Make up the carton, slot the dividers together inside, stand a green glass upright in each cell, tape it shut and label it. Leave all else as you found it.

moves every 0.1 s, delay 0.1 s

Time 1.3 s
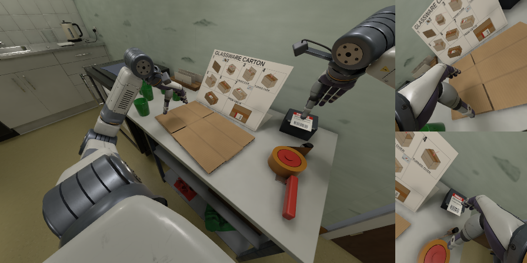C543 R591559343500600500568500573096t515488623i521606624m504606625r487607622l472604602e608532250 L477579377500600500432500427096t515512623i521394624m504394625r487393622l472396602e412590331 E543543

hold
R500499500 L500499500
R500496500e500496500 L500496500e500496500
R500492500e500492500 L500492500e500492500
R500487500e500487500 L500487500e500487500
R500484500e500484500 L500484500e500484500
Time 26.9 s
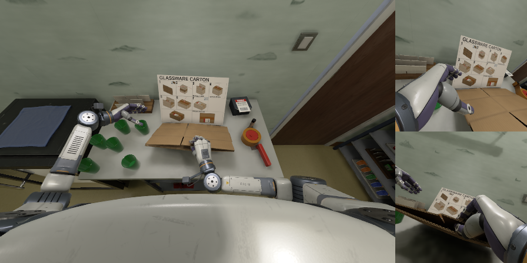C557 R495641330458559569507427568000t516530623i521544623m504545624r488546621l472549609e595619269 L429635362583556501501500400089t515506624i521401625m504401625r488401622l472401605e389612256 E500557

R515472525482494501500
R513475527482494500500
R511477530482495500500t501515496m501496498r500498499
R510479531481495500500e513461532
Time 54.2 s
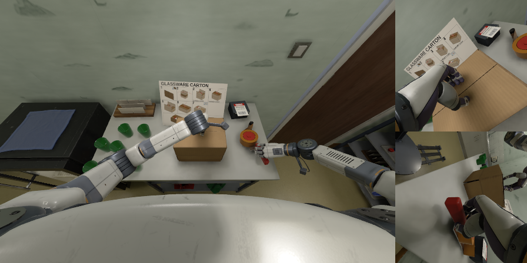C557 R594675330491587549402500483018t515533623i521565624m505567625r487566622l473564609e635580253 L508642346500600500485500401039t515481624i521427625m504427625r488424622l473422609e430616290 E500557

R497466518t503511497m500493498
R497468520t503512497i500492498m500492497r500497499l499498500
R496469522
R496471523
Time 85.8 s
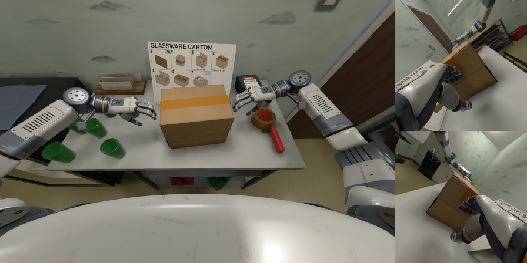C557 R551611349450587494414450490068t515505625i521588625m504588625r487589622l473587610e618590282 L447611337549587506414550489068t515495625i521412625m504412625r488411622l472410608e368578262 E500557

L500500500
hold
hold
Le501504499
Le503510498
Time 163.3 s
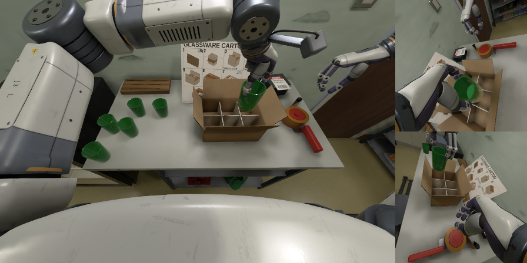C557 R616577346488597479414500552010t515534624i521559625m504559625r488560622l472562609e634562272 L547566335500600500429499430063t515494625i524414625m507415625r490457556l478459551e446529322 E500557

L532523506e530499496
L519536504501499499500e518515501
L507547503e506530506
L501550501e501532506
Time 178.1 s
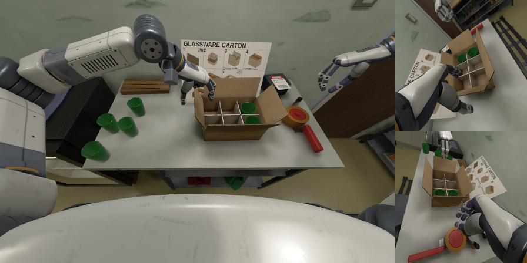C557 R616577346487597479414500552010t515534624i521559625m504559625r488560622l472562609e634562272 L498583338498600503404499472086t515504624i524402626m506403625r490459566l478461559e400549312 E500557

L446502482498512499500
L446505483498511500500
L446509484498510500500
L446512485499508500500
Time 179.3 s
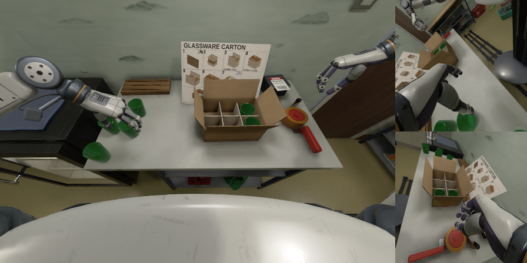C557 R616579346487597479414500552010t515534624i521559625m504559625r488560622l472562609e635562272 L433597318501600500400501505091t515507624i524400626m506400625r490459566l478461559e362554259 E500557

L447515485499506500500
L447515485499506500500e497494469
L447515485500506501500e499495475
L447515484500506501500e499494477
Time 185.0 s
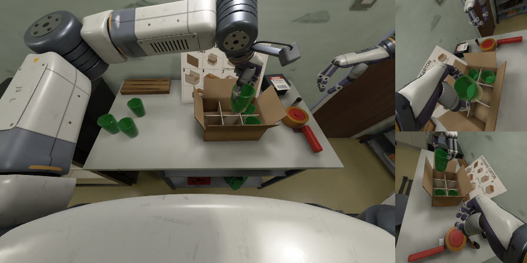C557 R616578346488597479414500552010t515534624i521559625m504559625r488560622l472562609e634561272 L539573337499600500432499427063t515493625i524413626m506415625r490458556l478459551e438534323 E500557

L501551500
L499535500
L499513500
hold
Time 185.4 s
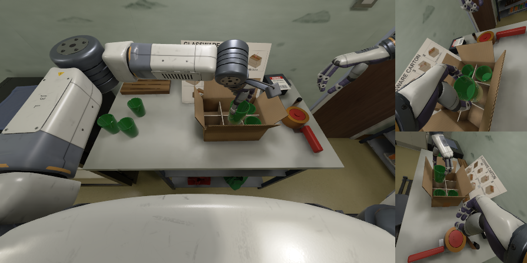C557 R616577346488597479414500552010t515534624i521559625m504559625r488560622l472562609e635562272 L540590338500600500432500426063t515493625i524413626m506415625r490458556l478459551e440544324 E500557

hold
hold
hold
L501517502
L502536503
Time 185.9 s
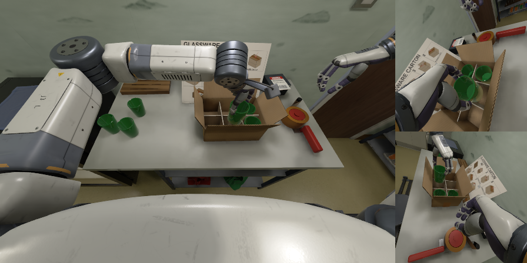C557 R616577346488597479414500552010t515534624i521559625m504559625r488560622l472562609e634562272 L540590337500600500432500426063t515493625i524413626m506415625r490458556l478459551e439544324 E500557

L502547502
L501546502e501523500
Re500500499 L500541500
L499535500
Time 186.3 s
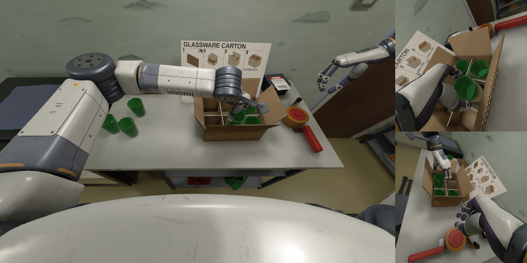C557 R616577346488597479414500552010t515534624i521559625m504559625r488560622l472562609e634562272 L540606338500600500432500426063t515493625i524413626m506415625r490458556l478459551e440553324 E500557

L500524499
L499518499
L500508500
hold
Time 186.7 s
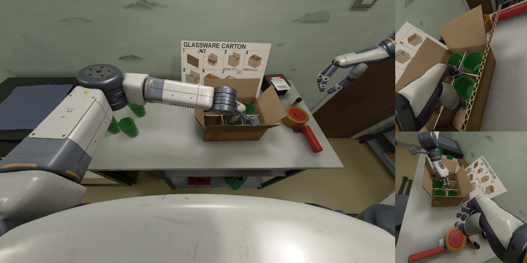C557 R616578346488597479414500552010t515534624i521559625m504559625r488560622l472562609e634562272 L540618338500600500432500426063t515493625i524413626m506415625r490458556l478459551e440559324 E500557

hold
Lt501483499i498510500m500508499r500499500
Lt500494500i499503500m500503500r500499500
Lt500501500i500499500m500499500r500501500
Lt500503500i501497500m500497500r500501500
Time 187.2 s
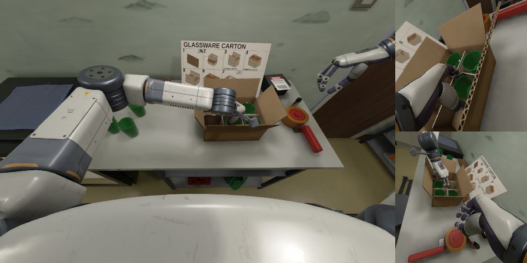C557 R616578346488597479414500552010t515534624i521559625m504559625r488560622l472562609e634562272 L540619338500600501432501426064t515493625i524413626m506415625r490457556l478459551e440560324 E500557

hold
Lt500501500i500499500
L500498500
L500482501
L501463501t500502500i500499500m500497500
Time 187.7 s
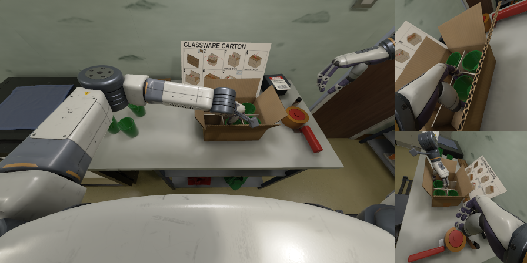C557 R616577346488597479414500552010t515534624i521559625m504559625r488560622l472562609e634562272 L540618338500600500432500426069t515496625i524411626m506412625r490458556l478459551e440559324 E500557

L501449500m500497500
L499446499t500503500i500497500m500496500r500502503l501502503
L496448501m500497500r500501506l500502505
L491453503500500501500t500502500r500501505l500501504e492470498
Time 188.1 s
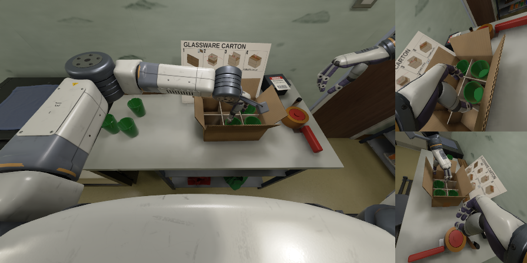C557 R616577346488597479414500552010t515534624i521559625m504559625r488560622l472562609e634562272 L540601338500600500432501426073t515497625i524409626m506409625r490459557l478459552e439550324 E500557

L480466507i499499500l500500502
L467477512501500502500t500503500i499497500m500498500r500500502l501500502
L456488516501500502500m500498500r500500502
L449495518502500502500r500500502l500500502
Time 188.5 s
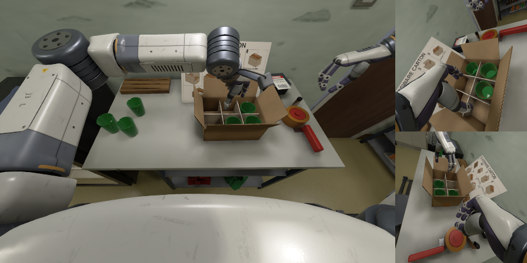C557 R616576346487597479414500552010t515534624i521559625m504559625r488560622l472562609e634562273 L532585341499600501432500426078t515500625i524407626m506407625r490460562l478460556e432540323 E500557

L447499519502500502500r500500502l500500502e455501488
L447500519502500502500t500502500i500498500m500498500r500500502e455500485
L448500519502500503500r500500502e457501483
L448500519m500498500l500500501e460502481
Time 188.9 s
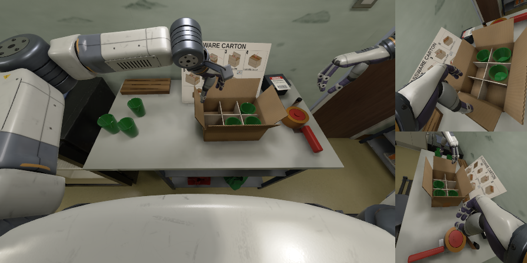C557 R616577346487597479414500552010t515534624i521559625m504559625r488560622l472562609e635562272 L511584349496600504432500426082t515502625i523404626m506405625r490460565l478461558e414542318 E500557

L447499520502500502500
L446499520502500502500t500503500i500497500m500496500
L447502518502500503500
L447506516
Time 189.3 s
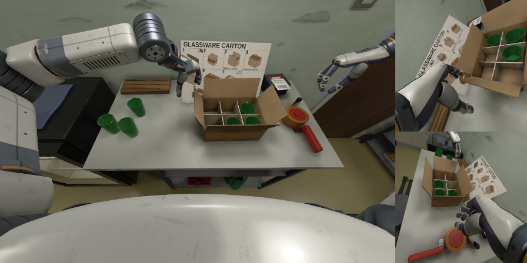C557 R616577346487597479414500552010t515534624i521559625m504559625r488560622l472562609e634562272 L490584357493600507432500426087t515504625i524402626m506403625r490460566l478461559e398543310 E500557

L448511514e468508474
L448515512e469507472
L448519511501500501500
L448521509
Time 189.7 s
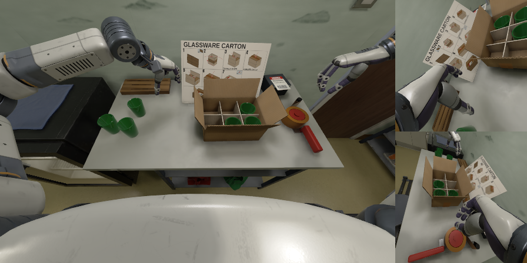C557 R616577346487597479414500552010t515534624i521559625m504559625r488560622l472562609e634562272 L469588363492599508432500426092t515507624i524400626m507400625r490460566l478461559e385546300 E500557

L448521509
L447521509
L448521509
L448522509
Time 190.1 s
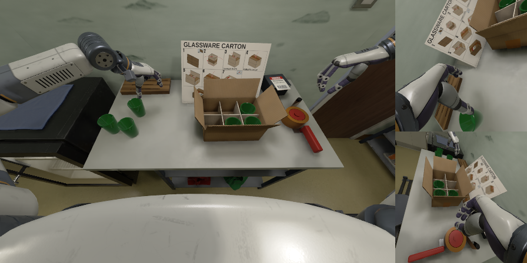C557 R616578346487597479414500552010t515534624i521559625m504559625r488560622l472562609e634562272 L447596367491599509432500427092t515507624i524400626m507400625r490460566l478461559e375551289 E500557

L448521509e488505480
L452520509e491504484
L468513506e494502489
L488505502
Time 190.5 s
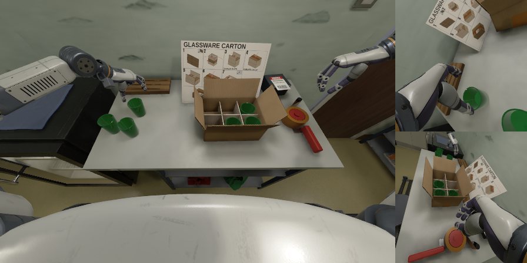C557 R616577346487597479414500552010t515534624i521559625m504559625r488560622l472562609e634562272 L426605371491599508432500427092t515507624i524400626m506400625r490460566l478461559e370553281 E500557

hold
hold
hold
hold
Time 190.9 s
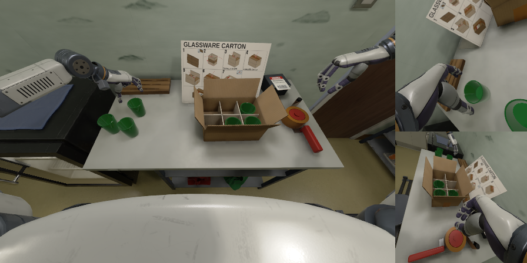C557 R616577346487597479414500552010t515534624i521559625m504559625r488560622l472562609e634562272 L423606371491599508432500427092t515507624i524400626m506400625r490460566l478461559e369553280 E500557

L499515500
L499529500t500496500i500504500m500504500
L499534500t500495501i500502500m500503500
L500528500t500497500i500503500m500504500
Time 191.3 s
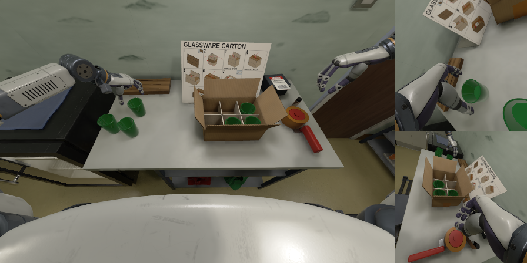C557 R616577346488597479414500552010t515534624i521559625m504559625r488560622l472562609e634562272 L423611371491599508432500426090t515506625i523401626m506400625r490460566l478461559e370555280 E500557

L500517500t500495501m500503500
Lt500487501i500506501m500507500r500500497l501500498
Lt500499500i500501500m500502500r499500500l501500500
Lt500494500i500503500m500504500r500500498l500500498
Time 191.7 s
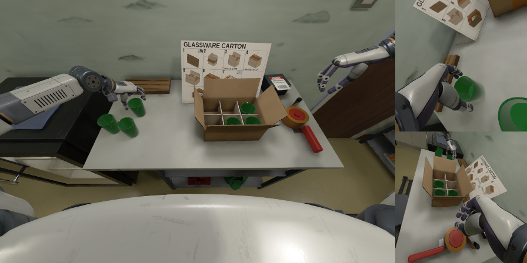C557 R616577346488597479414500552010t515534624i521559625m504559625r488560622l472562609e634562272 L423619371491599508432500427078t515498626i523405626m506406625r490460565l478461559e370558280 E500557

Lt500508498i500506499m500505500r500500502l500500501
Lt500507499i500509499
Li500509499m500505500
Li500504500m500505500
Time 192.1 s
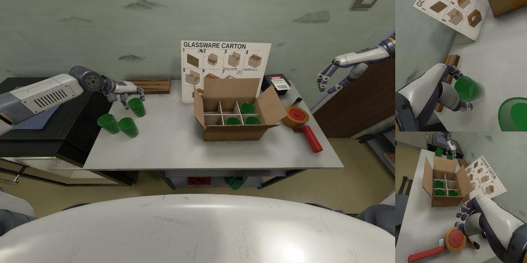C557 R616577346488597479414500552010t515534624i521559625m504559625r488560622l472562609e634562272 L423619371491599508432500427072t515498625i523411626m506411625r490460565l479461558e370558280 E500557

Lt500493501i500501501m500502500r500500499
Lt501484501i500504500m500504499r500500497l500500498
Lt501477501i499508500m500507499
Lt501481499i499509499m500508498r500500497l501500497
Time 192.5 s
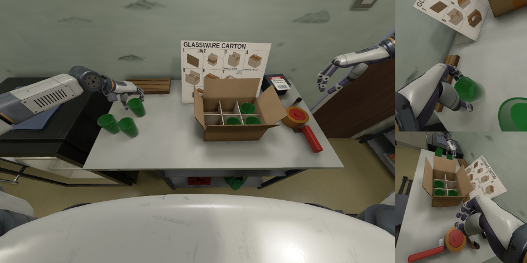C557 R616577346488597479414500552010t515534624i521559625m504559625r488560622l472562609e634562272 L423619371491599509432500427067t515497625i523416626m506415625r490460565l479461559e370558280 E500557

Lt501481499i499511499m500510499r500500497
L500496500r500500497l501499498
L500477500i499512499m500511499r500500497l501499498
L501456500m500510498r500500497l500500498
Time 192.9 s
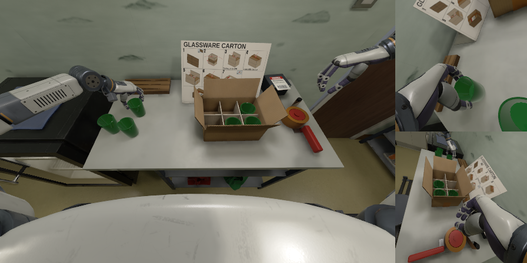C557 R616577346488597479414500552010t515534624i521559625m504559625r488560622l472562609e634562272 L423618371491599508432500427063t515495625i523417625m506417625r490460561l479460555e370558280 E500557

L503444499t500481499l500500498e498481499
L506444498i499511499r500499497l500500498
L514450497
L524458496l500499498
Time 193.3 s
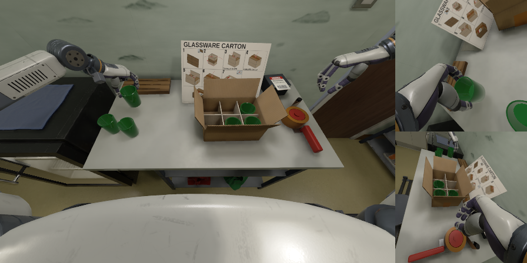C557 R616577346488597479414500552010t515534624i521559625m504559625r488560622l472562609e634562272 L424597371491599509432500426063t515495625i523417625m506417625r490459558l479460553e370552280 E500557

L537466494
L546471493t501480499i500510499r499499499
L551475492e515488523
L551475491e517484523
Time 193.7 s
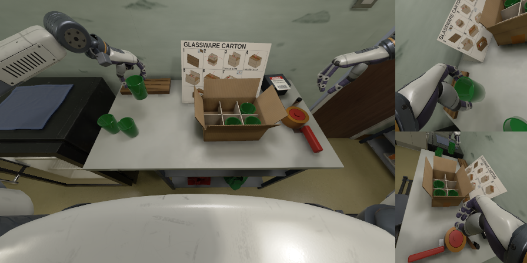C557 R616577346488597479414500552010t515534624i521559625m504559625r488560622l472562609e634562272 L440584368491599509432500426063t515495625i524417625m506417625r490459557l478459551e373547285 E500557

L551476491i499510499r500498499l500499500
L551476490
L552475491
L551476491
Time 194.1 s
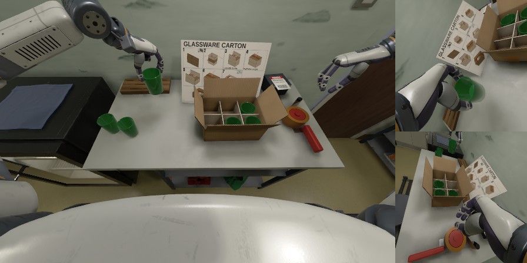C557 R616577346488597479414500552010t515534624i521559625m504559625r488560622l472562609e634562272 L460573364491599508432500426063t515495625i524417625m506417625r490457556l478458551e381541295 E500557

L553479492e531481526
L553484494
L554491496
L555496498
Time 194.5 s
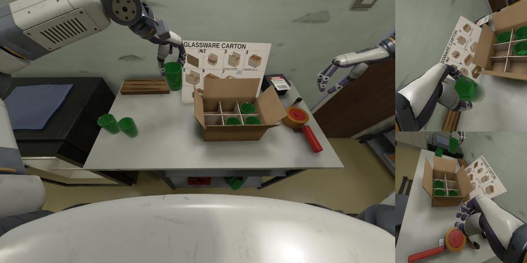C557 R616577346488597479414500552010t515534624i521559625m504559625r488560622l472562609e634562272 L482566362490599508432500426063t515495625i524417625m506417625r490457556l478458551e393534306 E500557

L556499499e545491524
L557500500500500499500e546490521
L558500499
L558500499
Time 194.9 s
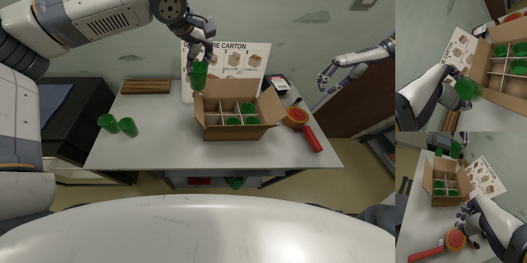C557 R616577346488597479414500552010t515534624i521559625m504559625r488560622l472562609e634562272 L505566361491599508432500426063t515495625i524417625m506417625r490457556l478458551e411531315 E500557

L556500499
L556502499
L551505499e549498507
L545512499e542500504
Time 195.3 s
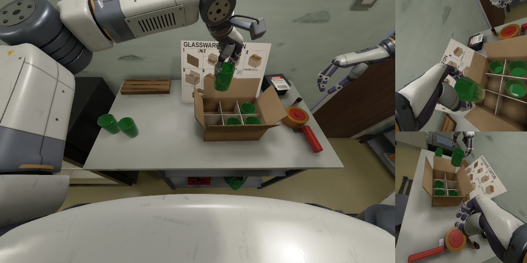C557 R616577346488597479414500552010t515534624i521559625m504559625r488560622l472562609e634562272 L528567361491599508432500426063t515495625i524417625m506417625r490457556l478458551e432529321 E500557

L532524500
L518538500
L506549500
L501551500e500524504
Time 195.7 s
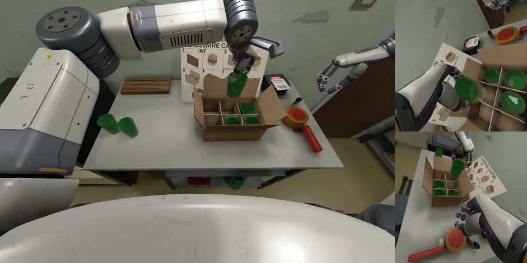C557 R616578346488597479414500552010t515534624i521559625m504559625r488560622l472562609e634562272 L540578361491599508432500426063t515495625i524417625m506417625r490457556l478458551e445533323 E500557

L499533500
L500513499500500500500
hold
hold
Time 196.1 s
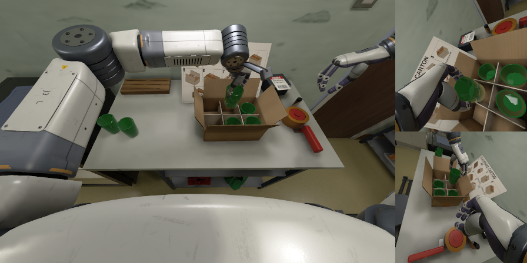C557 R616577346488597479414500552010t515534624i521559625m504559625r488560622l472562609e634562272 L540590360491599508432500426063t515495625i524417625m506417625r490457556l478458551e445539324 E500557

hold
L499518501
L499536501
L499548501
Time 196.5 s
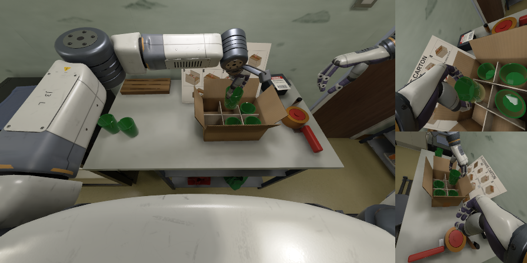C557 R616577346488597479414500552010t515534624i521559625m504559625r488560622l472562609e634562272 L540594361491599508432500426063t515495625i524417625m506417625r490457556l478458551e445540324 E500557

L500545501e501523501
L500541500e502520500
L500534499e504518500
L500526499e503514500
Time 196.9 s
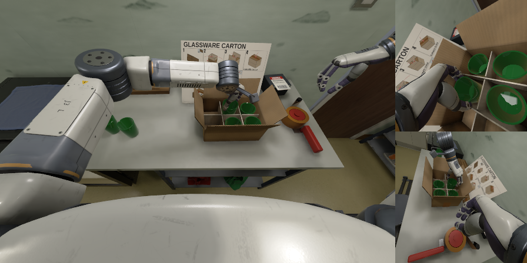C557 R616577346488597479414500552010t515534624i521559625m504559625r488560622l472562609e634562272 L540611361491599508432500426063t515495625i524417625m506417625r490457556l478458551e446550324 E500557

Re500500500 L500517500
L499509501
hold
Lt502479499i498510499
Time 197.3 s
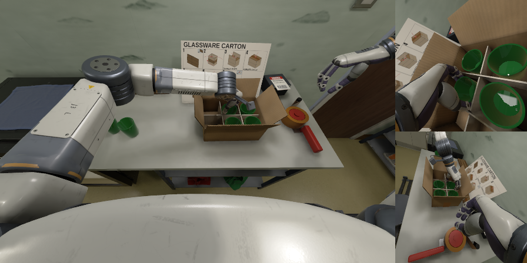C557 R616577346488597479414500552010t515534624i521559625m504559625r488560622l472562609e634562272 L540618360492599509432501427063t515495625i524418625m507418625r490457556l478458551e446554324 E500557

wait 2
Lt501490500i500505500m500504499
Lt499500500i501500500m501500500
Lt500502500i500498500m500498500
Lt500502500i500498500m500498500
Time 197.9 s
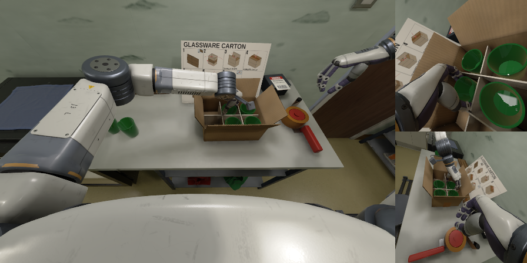C557 R616577346488597479414500552010t515534624i521559625m504559625r488560622l472562609e634562272 L540618361491599509432500427064t515496625i524417625m507417625r490457556l478458551e446554325 E500557

hold
hold
L500491502m499498500
L500473502
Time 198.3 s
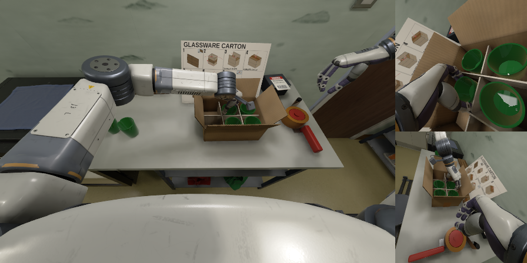C557 R616577346488597479414500552010t515534624i521559625m504559625r488560622l472562609e634562272 L540618361491599509432500426067t515498625i524415625m507416625r490457556l478458551e446554325 E500557

L500455502t499502500i500498500m499496500
L500446500t499500500m499495500
L498446498i500492500m500492500r500502504l501502503
L495449498r500501503l500501503
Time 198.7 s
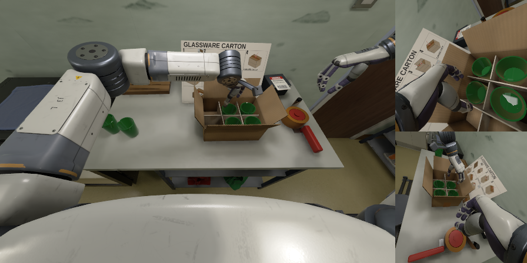C557 R616577346488597479414500552010t515534624i521559625m504559625r488560622l472562609e634562272 L539601361491599508432500426071t515499625i524413625m506412625r490457556l478458551e445547325 E500557

L485459496499500500500r500502507l500501504e484476497
L473471493499500499500t500501500r500501504l500501502e471482496
L460483490498500498500t500503500i500498500m500498501r500500504l501502504e457489494
L451492487498500498500r500500502
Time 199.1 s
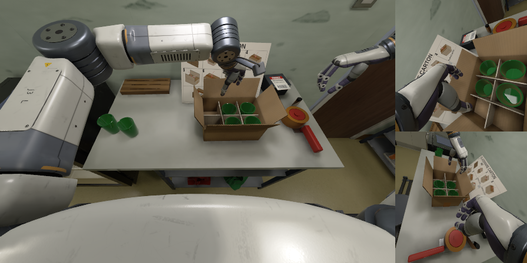C557 R616577346487597479414500552010t515534624i521559625m504559625r488560622l472562609e634562272 L533586359492599508432500426077t515499625i524407625m506407625r490459562l478460555e438537323 E500557

L446497486497500498500m500499500r500500502
L445500486497500498500r500500502l500500502
L445500486497500498500t501502500i500498500m500498500r500500502
L445499486498500498500r500501501e444505475
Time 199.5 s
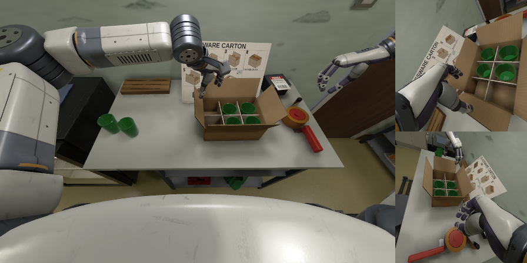C557 R616577346487597479414500552010t515534624i521559625m504559625r488560622l472562609e634562272 L510584353496600505432500426081t515502625i524405625m506405625r490459565l479461559e416538319 E500557

L446499486498500498500m500498500r500501501e447502471
L445499486497500498500
L446501486t500503500i500496500m500496500
L446504488498500499500m500497500
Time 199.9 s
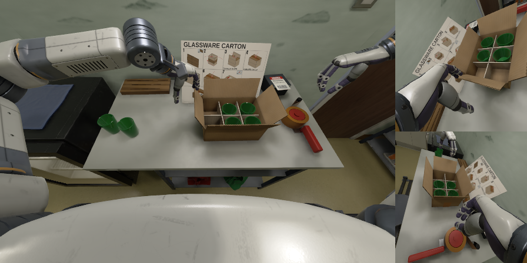C557 R616577346487597479414500552010t515534624i521559625m504559625r488560622l472562609e634562272 L491584348498600502433501426085t515504625i524404625m506403625r490460566l478461559e394540308 E500557

L447510490498500499500
L447515493
L448518494
L448520495e470510455
